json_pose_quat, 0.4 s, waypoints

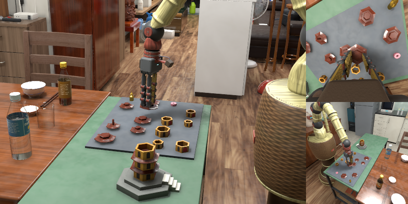R 613 -131 85, 3 5 -100, -33 -94 -6, 37. Base. Camera 337 1301 649, 17 -92 -37, -98 -19 2
{"arm": {"position": [0.613, -0.131, 0.085], "rotation": [0.028, -0.985, 0.168, -0.009], "gripper": 0.037}, "base": [0.000, 0.000, 0.000]}

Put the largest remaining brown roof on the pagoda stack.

{"arm": {"position": [0.585, 0.027, 0.131], "rotation": [0.016, -0.980, 0.198, 0.000], "gripper": 0.029}}
